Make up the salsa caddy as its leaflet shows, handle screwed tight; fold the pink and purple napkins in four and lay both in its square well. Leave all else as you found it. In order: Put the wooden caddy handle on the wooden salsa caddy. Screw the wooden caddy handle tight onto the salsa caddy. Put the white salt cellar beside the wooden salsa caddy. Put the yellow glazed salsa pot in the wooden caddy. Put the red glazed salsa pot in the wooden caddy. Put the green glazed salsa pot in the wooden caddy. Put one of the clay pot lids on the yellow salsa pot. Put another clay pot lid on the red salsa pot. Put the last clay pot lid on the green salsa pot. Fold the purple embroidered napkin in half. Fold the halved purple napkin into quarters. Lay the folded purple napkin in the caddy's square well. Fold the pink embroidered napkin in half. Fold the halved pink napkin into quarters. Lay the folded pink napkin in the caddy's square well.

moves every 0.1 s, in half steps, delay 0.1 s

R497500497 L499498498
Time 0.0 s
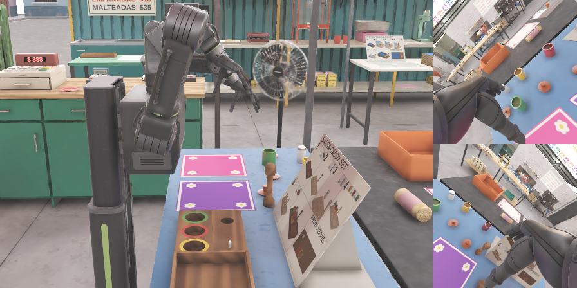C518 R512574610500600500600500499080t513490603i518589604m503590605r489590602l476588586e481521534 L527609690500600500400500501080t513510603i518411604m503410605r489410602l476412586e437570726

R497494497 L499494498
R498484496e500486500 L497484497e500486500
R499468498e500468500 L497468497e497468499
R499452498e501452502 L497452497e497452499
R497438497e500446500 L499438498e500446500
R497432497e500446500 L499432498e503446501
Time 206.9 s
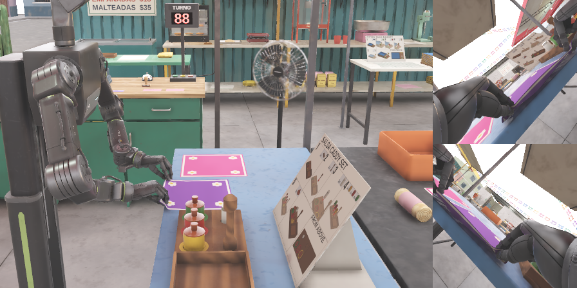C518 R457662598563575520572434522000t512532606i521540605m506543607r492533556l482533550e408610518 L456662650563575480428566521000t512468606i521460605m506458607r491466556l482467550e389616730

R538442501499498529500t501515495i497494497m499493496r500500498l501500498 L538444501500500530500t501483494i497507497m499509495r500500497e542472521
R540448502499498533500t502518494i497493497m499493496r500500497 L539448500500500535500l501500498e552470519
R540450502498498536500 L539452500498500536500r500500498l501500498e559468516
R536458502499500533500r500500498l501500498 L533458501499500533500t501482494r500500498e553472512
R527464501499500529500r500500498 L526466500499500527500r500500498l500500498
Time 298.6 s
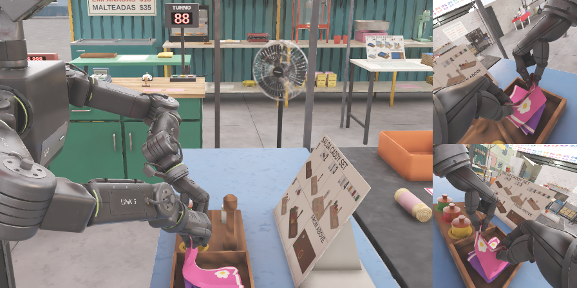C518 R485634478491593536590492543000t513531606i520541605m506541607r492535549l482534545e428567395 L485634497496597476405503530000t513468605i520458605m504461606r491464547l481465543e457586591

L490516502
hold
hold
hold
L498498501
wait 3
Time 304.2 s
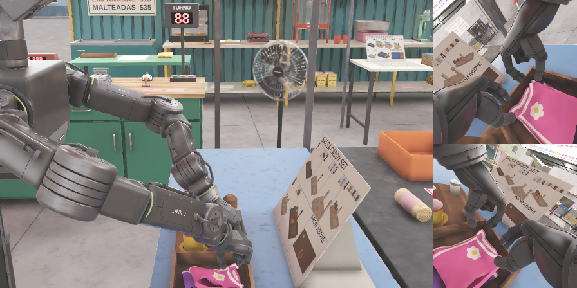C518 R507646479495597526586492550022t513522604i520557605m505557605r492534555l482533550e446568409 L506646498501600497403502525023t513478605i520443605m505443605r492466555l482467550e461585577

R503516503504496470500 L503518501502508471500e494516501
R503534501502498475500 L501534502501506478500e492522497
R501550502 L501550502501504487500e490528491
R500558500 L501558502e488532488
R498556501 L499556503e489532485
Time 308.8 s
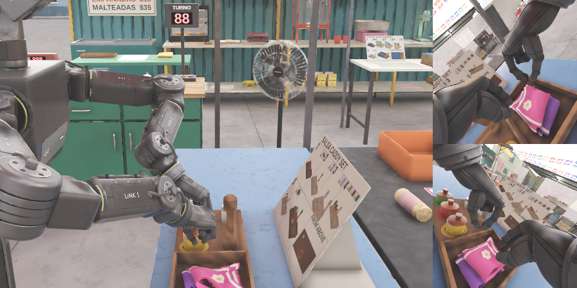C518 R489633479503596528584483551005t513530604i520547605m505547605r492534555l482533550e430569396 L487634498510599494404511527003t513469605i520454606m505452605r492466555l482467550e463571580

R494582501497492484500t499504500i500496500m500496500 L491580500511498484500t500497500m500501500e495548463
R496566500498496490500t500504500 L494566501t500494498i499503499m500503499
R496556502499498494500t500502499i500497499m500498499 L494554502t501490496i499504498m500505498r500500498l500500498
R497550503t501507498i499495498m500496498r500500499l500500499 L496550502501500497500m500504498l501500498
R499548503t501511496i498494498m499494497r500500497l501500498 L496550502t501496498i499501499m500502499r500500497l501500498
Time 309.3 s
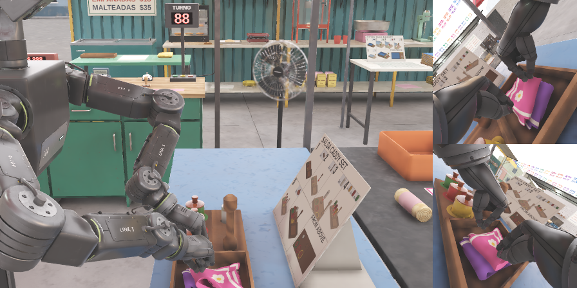C518 R489650479512596527579475556000t513534605i520542606m505543606r492534555l482533550e428581398 L486650498520598502405519526000t512465604i520459605m505457605r492466555l482467549e462581573

R498548501t501509497m499495498 L496548502t501496499l500500498
R498544501t501511496i498494498m499494497r500500497l501500498 L496544502r500500498e493524488
R496538502l500500498 L499538503r500499498l500499499
R498526501r500500498l500500498 L497526503t501493498i500503499
Rr500500498l500500498 Lt502488496i499505498m499504498l500499499
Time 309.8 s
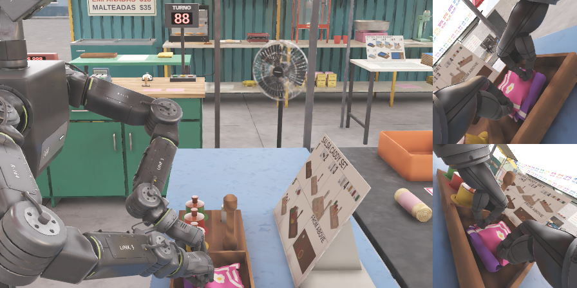C518 R489660479512596527579474556000t512536604i519540605m505541605r492533552l483533547e428588400 L486660498521598502405519526000t512466605i519460605m506458605r492466551l482467546e461587571

Rr500500498 Lt502487495i499506498r499499498l500499498
R496498502r500500498l500501498 L498496501
R496482502 L498484501r500500498l500500498
R496466502r499501498 L498466501m500505498r500499498l500499498
R499442503l500501499 L499444503
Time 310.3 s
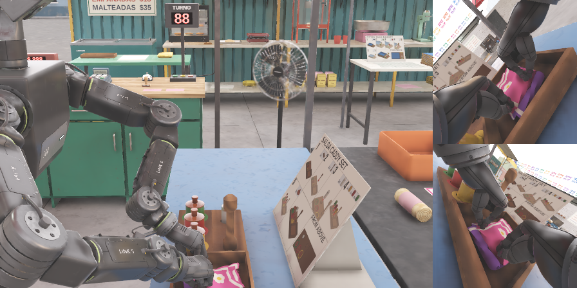C518 R489661479512596527579474556000t512536604i519540605m505541605r492533549l482534544e427589400 L486661498520598502405519526000t512463604i521461605m505458605r491465549l482466544e460588571

R497426503499500503500 L496426502499500503500m500504498e515452513
R492408501501502506500t501503498i501503501m500502499r500500501l500500501 L493408503496500506500t501497498i499499500m500498499r500501501l500500501e516440521
R486398502500506511500t501489500i503515502m501515501r500499503l500500503 L488396503493502509500t500512501i500487502m500488501r500502505l500501503e514436527
R478386501503508516500t500479501i502521501m501524502r500500506l501499506 L484386503489502514500t500522501i501478501m500479501r500502507l501503505e513418536
R473380503502510521500t500479501i501518500m500519500r500500505l500499505 L480380504488504518500t500521501i500480500m500481501l501502505e513388529
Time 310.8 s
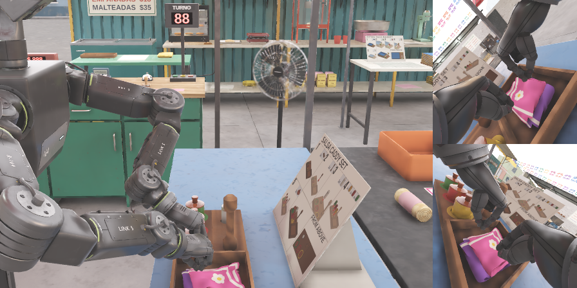C518 R488646479510596527580476555000t513535603i521545606m505545605r492534549l482534545e428579397 L485646498518598500405517526000t512465604i521457605m505454605r492465549l482465544e463579574

R471376504503510523500i499513498l500499503 L478376505487504521500i499486499r500500504
R471376504503510523500i498507498r500500502e487428484 L476374506487504521500l500500502e498382529
R470376502505510522500e483434486 L476374506487504521500r500500501e491400534
R471380504505510522500 L478378505487504521500l500500501e487414534
R475400502504508518500 L482398504490504517500e486438532
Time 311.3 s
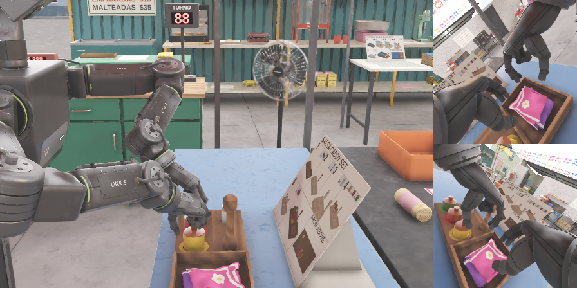C518 R483621479499596529587487548037t513514604i520564605m505564605r492534555l482533550e425564392 L481621498505599491404507528037t512486604i520436605m506435606r492466556l482467549e464557581

R480426504502504514500 L486424502493504514500e489458524
R488456503501502508500 L490456502e493476514
hold
hold
L498498501498500501500
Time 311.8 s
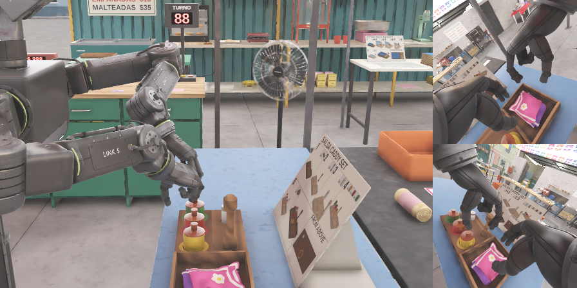C518 R479607479491595531589494544038t513514604i520565605m505564605r492534555l482533550e423558391 L478607498496599486404500530038t512486604i520435605m506435606r492466556l482467550e462548586

hold
hold
hold
hold
hold
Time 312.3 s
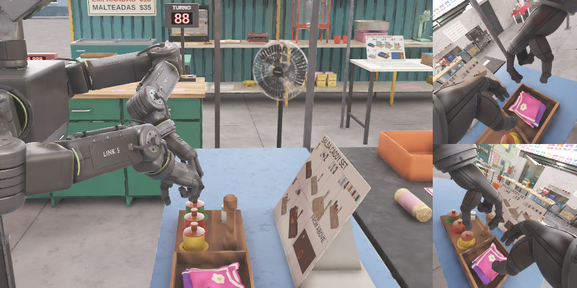C518 R479606479491595531589494544038t513514604i520565605m505564605r492534555l482533550e423558391 L478606498495599486404500529038t512486604i520435605m506435606r492466556l482467550e462548586

hold
hold
hold
hold
hold
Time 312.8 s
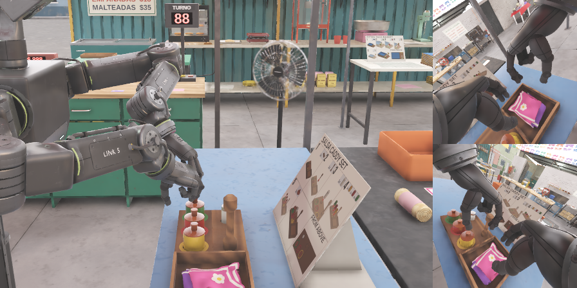C518 R479607479491595531589494544038t513514604i520565605m505564605r492534555l482533550e423558391 L478607498495599486404500529038t512486604i520435605m506435606r492466556l482467550e462548586

done
